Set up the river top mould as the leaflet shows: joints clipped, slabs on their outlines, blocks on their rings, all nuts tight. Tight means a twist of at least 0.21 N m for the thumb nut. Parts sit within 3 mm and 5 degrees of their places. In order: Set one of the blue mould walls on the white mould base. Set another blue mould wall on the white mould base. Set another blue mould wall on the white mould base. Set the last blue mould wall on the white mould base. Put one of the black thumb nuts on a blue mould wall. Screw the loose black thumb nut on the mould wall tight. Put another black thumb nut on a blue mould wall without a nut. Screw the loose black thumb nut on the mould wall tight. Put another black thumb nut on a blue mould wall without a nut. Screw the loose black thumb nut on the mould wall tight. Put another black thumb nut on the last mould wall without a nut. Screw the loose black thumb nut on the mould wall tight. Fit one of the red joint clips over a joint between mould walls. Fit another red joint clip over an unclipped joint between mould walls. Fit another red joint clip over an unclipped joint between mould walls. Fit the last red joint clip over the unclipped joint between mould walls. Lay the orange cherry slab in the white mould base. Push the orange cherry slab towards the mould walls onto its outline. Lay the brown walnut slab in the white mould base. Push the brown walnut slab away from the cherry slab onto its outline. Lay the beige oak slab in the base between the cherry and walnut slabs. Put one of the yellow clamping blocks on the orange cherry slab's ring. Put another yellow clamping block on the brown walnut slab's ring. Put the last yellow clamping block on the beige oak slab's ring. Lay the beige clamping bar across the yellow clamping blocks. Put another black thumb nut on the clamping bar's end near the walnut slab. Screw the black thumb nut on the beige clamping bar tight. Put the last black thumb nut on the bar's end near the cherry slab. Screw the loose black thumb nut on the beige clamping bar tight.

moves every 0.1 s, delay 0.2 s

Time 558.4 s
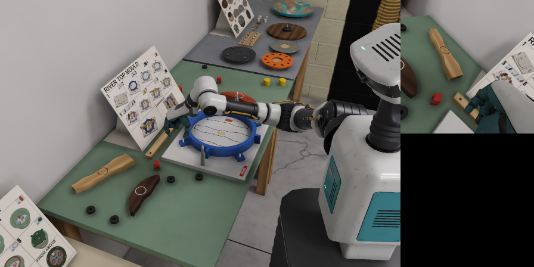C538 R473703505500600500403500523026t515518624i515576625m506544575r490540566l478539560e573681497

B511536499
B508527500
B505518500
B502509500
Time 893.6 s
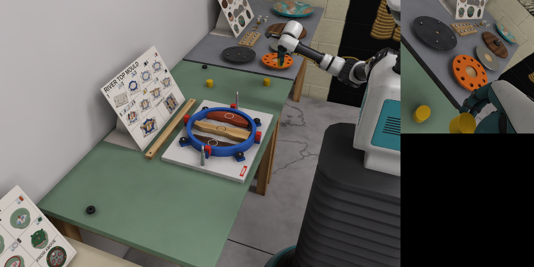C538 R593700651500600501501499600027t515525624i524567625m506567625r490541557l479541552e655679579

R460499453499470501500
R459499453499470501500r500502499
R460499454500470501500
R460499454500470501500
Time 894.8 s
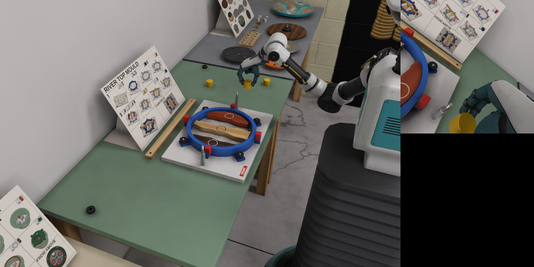C538 R545701596500600500405500530027t515525624i524567625m506567625r490543556l478542551e627698559

R462504455500471500500
R469518463500476501500
R477530472500482501500
R488535484500490500500
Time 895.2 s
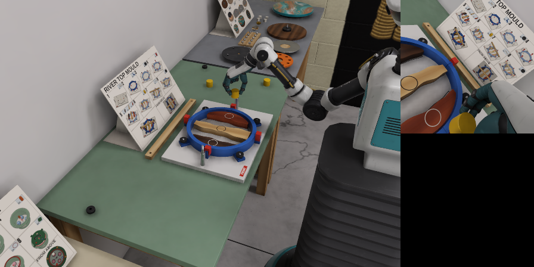C538 R532704581500600500400500497027t515525624i524567625m506567625r490543556l478542551e611698548

R496529492500496500500
R501518497
R501506499
hold
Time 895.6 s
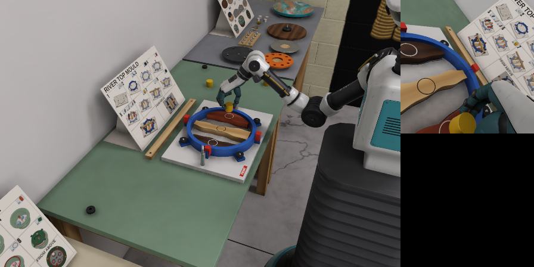C538 R529716577501600500401501488027t515525624i524567625m506567625r490543556l478542551e612701543

R500498499
hold
R501502498
R502507498
R503511498
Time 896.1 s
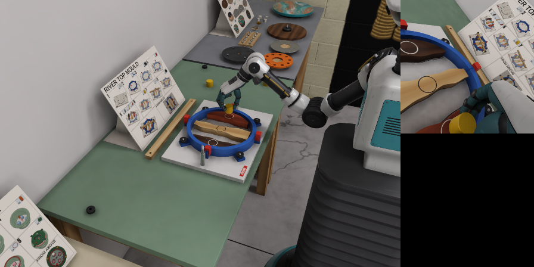C538 R529716577500600500401500488027t515525624i524567625m506567625r490543556l478542551e612702543

R502511498
R501507498
hold
hold
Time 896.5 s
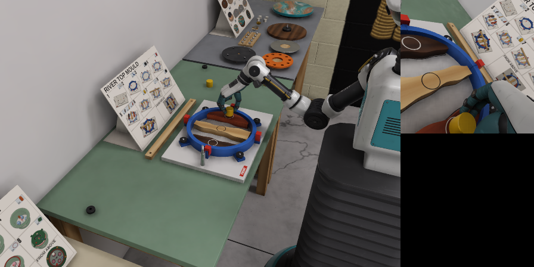C538 R529721577500600500401500488027t515525624i524567625m506567625r490543556l478542551e613703542

hold
Rt500509498i499495499m500496499
R500497499t500503500i500498500m500499500
Rt500499500i500501500m500501500
R500496499t500497500i500503500m500503500
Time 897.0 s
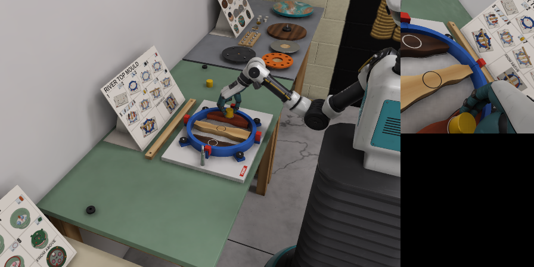C538 R529721577500600500401500488028t515525624i524568626m506568625r490543556l478542551e614703542

R501491499t500495500i500505500m500505500
R501485499t500495500i500506500m500506500r500498504l500498504
R501479499t500497500m500504500r500499503l500499503
R500478499i500502500r500498507l501498506
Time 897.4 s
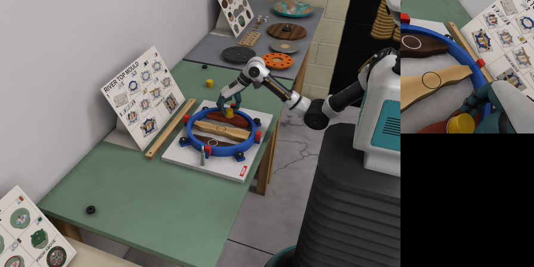C538 R529719577500600500401500488036t515521625i524572626m506572625r490543556l478542551e613702542

R500484499r500499504l500499503
Rr500500504l500500502
Rr500500502l500500502
Rr500500502
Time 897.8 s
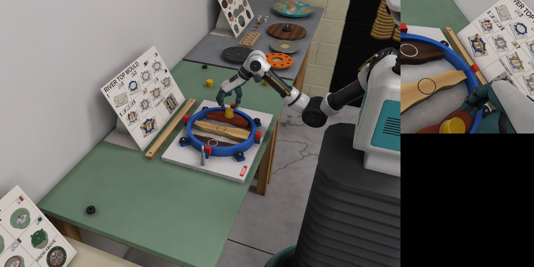C538 R529713577500600500401500488041t515519625i524575626m506575625r490541562l478539556e611701544

Rr500500502
R501492500500501501500t500497500i500503500m500503500r500500502l501500502
R503480502500502501500r500499501
R509472512500508500500r500499501
R518473527500516500500
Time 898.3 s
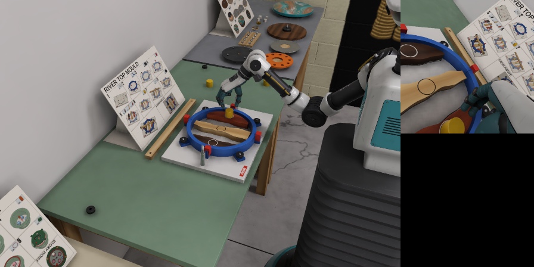C538 R529712578500600500401500489043t515517625i524576626m506576625r490541566l479539559e611700545

R526482540500523500500
R531491546500526500500
R532497548500528499500
R531498547500528499500
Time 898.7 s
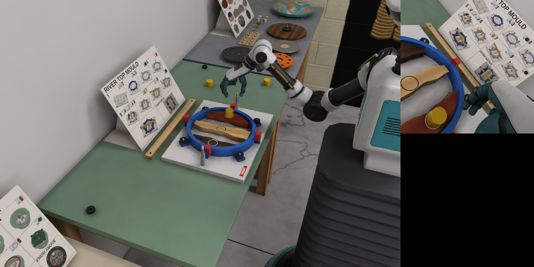C538 R537703589499600500401499512046t515516625i524578626m506577626r490540566l479539560e619698554

R531499548500528500500
R531499548501528500500
R532499548501528500500
R532498548501528500500
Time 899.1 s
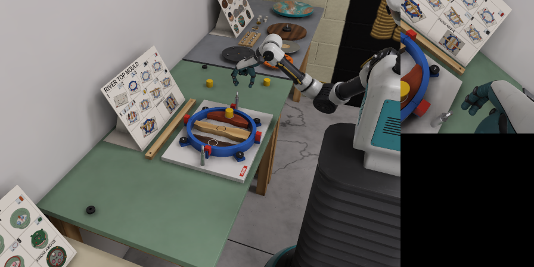C538 R550703611499600500414500552046t515516625i524578626m506577626r490540566l479539560e631695564

R531498548500528500500
R531498548500528499500
R531498548500529499500
R531498548501529499500
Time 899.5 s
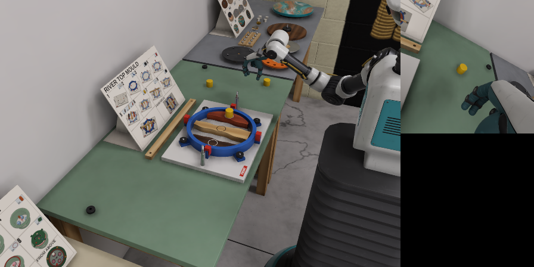C538 R561703628499600499436500577046t515516625i524578626m506577626r490540566l479539560e638690570

R531498547501528500500
R531499547501528500500
R530504546501527499500
R527516541501524499500
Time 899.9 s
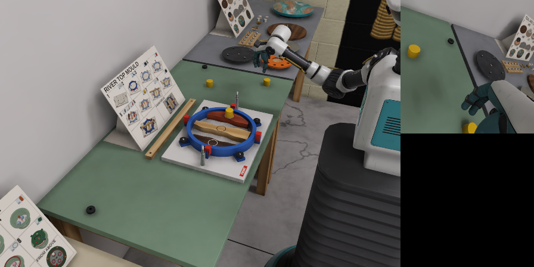C538 R575703650499600500475500597046t515516625i524578626m506577626r490540566l479539560e637685575

R521530531501519499500
R512542517501511500500
R505544505
R501539499501501500500
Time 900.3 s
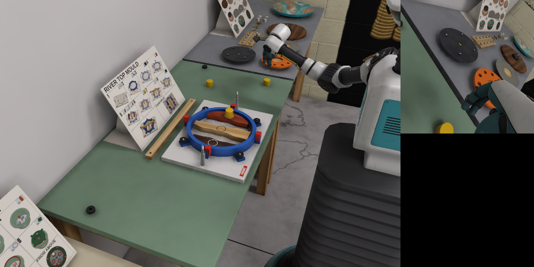C538 R583711663500600500501500600046t515516625i524578626m506577626r490540566l479539560e631682575

R500525498
R500511497
hold
R501498498
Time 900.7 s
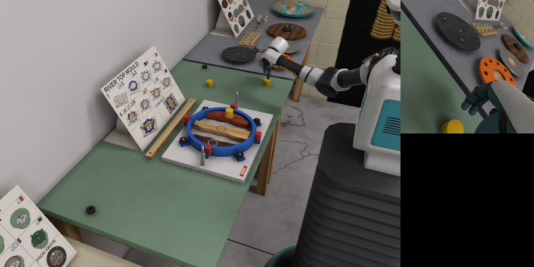C538 R584725664500600500503500600046t515516625i524578626m506577626r490540566l479539560e630685573

hold
hold
R500500499
R501502499
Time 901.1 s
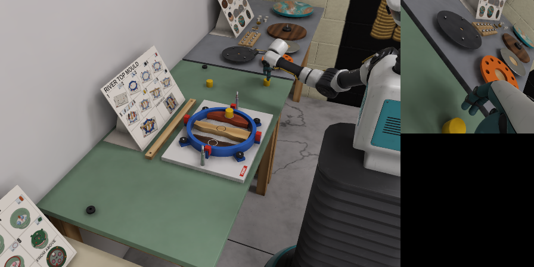C538 R584725664500600501503499600046t515516625i524578626m506577626r490540566l479539560e631686573

R501503499
R501503498
R501504498
R501504498
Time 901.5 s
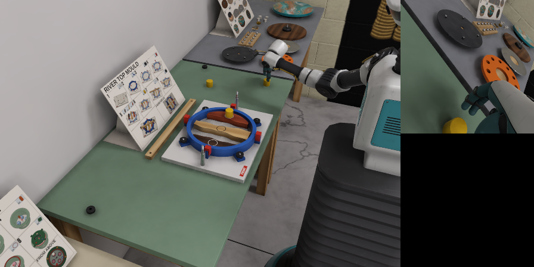C538 R584727664500600500503500600046t515516625i524578626m506577626r490540566l479539560e630686572

R501504499
R500503499
R500503498
R501503498
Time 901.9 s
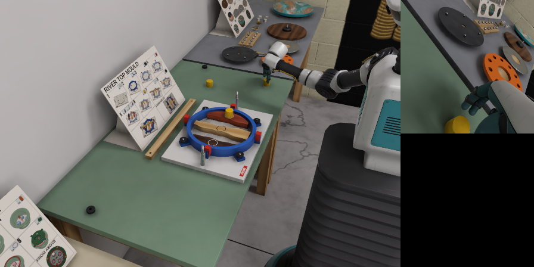C538 R584730664500600501503499600046t515516625i524578626m506577626r490540566l479539560e630686572

R501504498
R501504499
R500503498
R501503499
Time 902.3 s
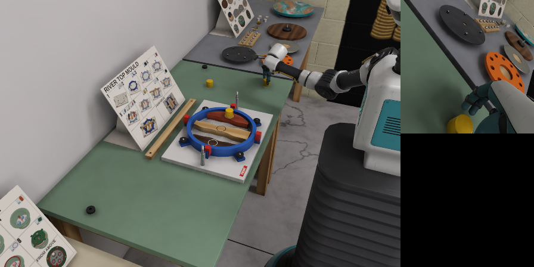C538 R584732664500600501502500600046t515516625i524578626m506577626r490540566l479539560e629687571

hold
hold
R500497498500500500500
hold
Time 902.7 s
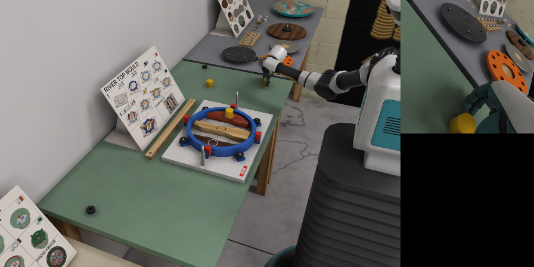C538 R584733664500600500503500600046t515516625i524578626m506577626r490540566l479539560e629687571

hold
Rt500506500i500494500m500495500
hold
Rt500506500i500494500m500495500
Rt500505500i500494500m500495500
Rt500504500i500494500m500495500
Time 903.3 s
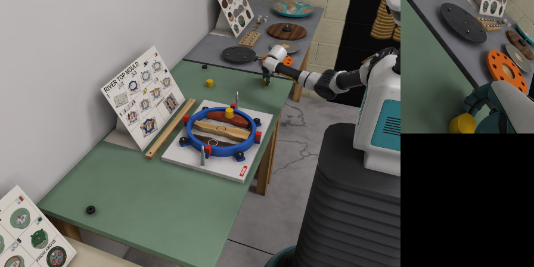C538 R584733664500600500503500600036t515521625i524572626m506573625r490540566l479539560e629687571

Rt500504500i500493500m500495500
Rt500500499i500498500m500494500
Rt500503499i499497499m500499499
Rt501509498i499496498m500498498r500500498l500500499
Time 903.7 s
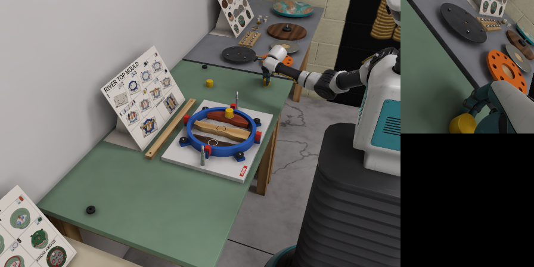C538 R584733664500600500503500600029t515522625i524566626m506567626r490540566l479539560e629687571

Rt501513497i499495498m500497498r500500497l500500497
R501492498t501512498
R501481498i499494499r500500497l501500497
R501467499m500495499r500500497
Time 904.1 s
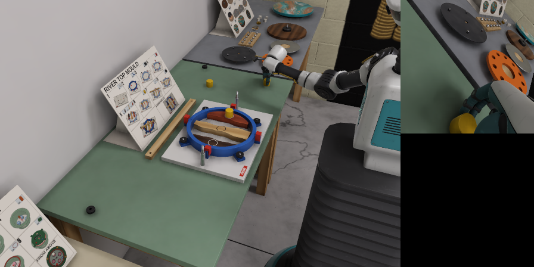C538 R584732664500600500503500600027t515525624i524567625m506568625r490540563l479539557e629687571

R501456499r500500497l501501498
R501449499r500500497l500500498
R501446498t501511497l500500498
R503449492m500495498r500501497l500500498
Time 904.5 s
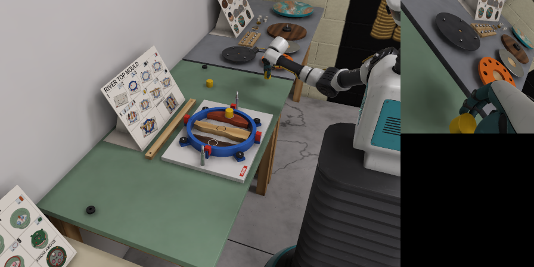C538 R584718664500600501503499600027t515525624i524566626m506568625r490540560l479540555e631684574

R507456482t501512497i499493498l500501498
R511469475
R512483473499500500500r499501498l500501499
R509494479
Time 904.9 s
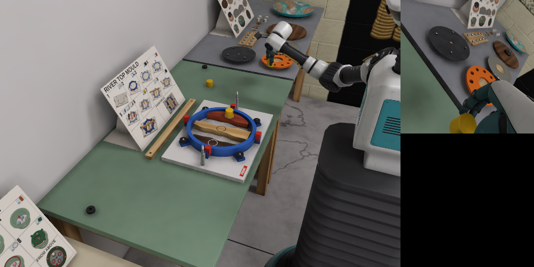C538 R586702659500600501503499600027t515525624i524566626m506567625r490541558l479541552e638681577

R504498488
Rr500502499l500501499
hold
hold
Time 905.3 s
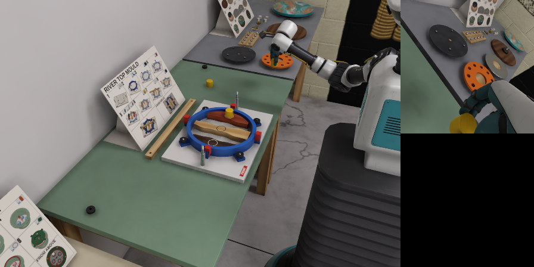C538 R588700653500600500503500600027t515525624i524566625m506567625r490542556l478541551e644682577

hold
B498499504
B495497510
B491494518
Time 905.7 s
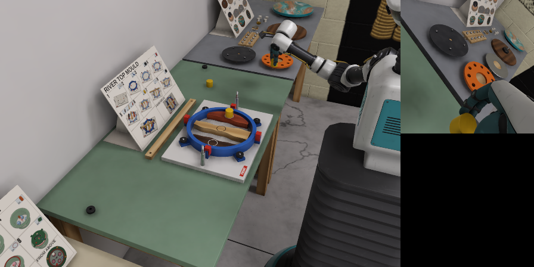C538 R588700653500600500502500600027t515525624i524566625m506567625r490543556l478542551e644682578

B488492526
B485490534
B482487540
B478485547
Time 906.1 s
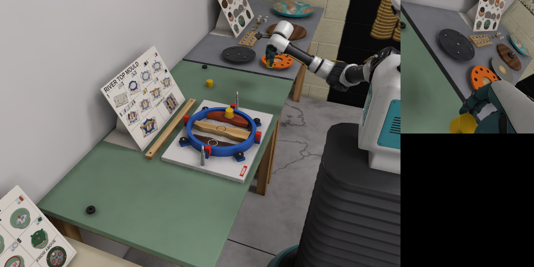C538 R578700650500600500494500600027t515525624i524566625m506567625r490543556l478542551e641682579

Rt500511498 B475483554
R502498499 B473481559
B471479565
B469477570
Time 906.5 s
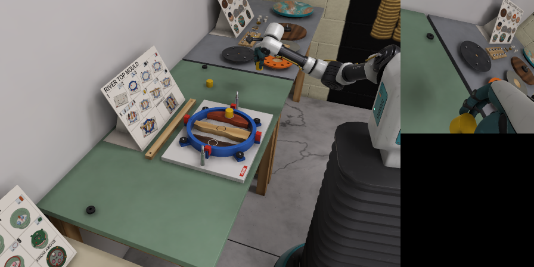C538 R562700642500600500478500597027t515524624i524566625m506567625r490543556l478542551e636682582

B466475575
B464474579
B463473582
B463472584
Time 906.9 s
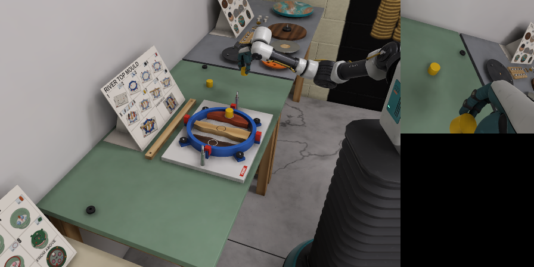C538 R542701626500600500457500590027t514524624i524566625m506567625r490543556l478542551e628682584

B462471586
B462472585
B462472586
B462471586
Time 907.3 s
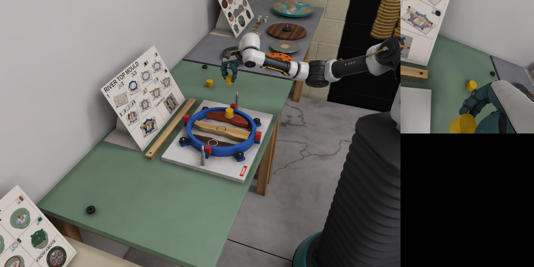C538 R526701607500600500438500578027t514524624i524566625m506567625r490543556l478542551e617682584

B463472584
B463473583
B463473582
B466475576
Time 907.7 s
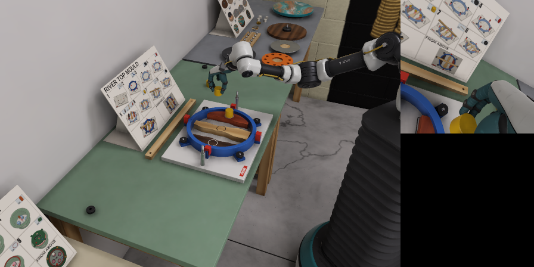C538 R513700581500600500420500560027t514524624i524566625m506567625r490543556l478542551e608682582

B467476573
B469478569
B472480563
B474481558
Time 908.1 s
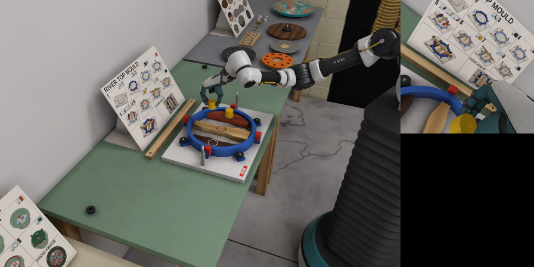C538 R508700555500600500408500540027t514524624i524566625m506567625r490543556l478542551e600682578

B476483553
B479485546
B482488538
Rt502512498i500494499 B485490532
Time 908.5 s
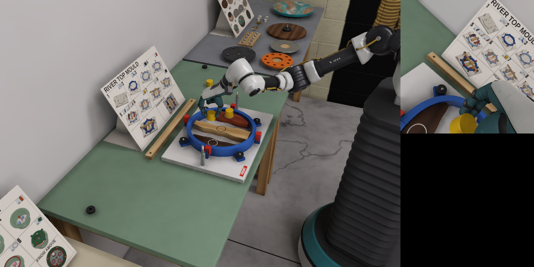C538 R507700539500600500404500527027t514524624i524566625m506567625r490543556l478542551e595682574

B489493525
B493495517
B496497509
hold
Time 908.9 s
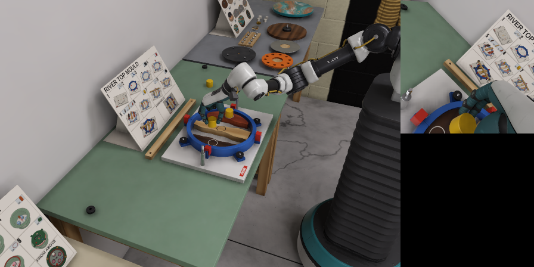C538 R508700530500600500402500519027t515525625i525566626m506567625r490543556l478542551e593682572

hold
hold
R502499501500507500500
R503504503500514500500
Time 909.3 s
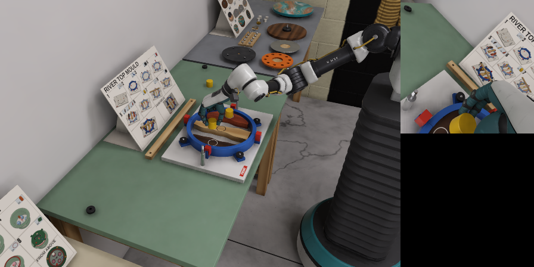C538 R508700529500600500402500519027t515525625i525566626m506567625r490543556l478542551e592682572

R504519503500516500500
R504533502500513500500
R503536502501508500500
R502528501
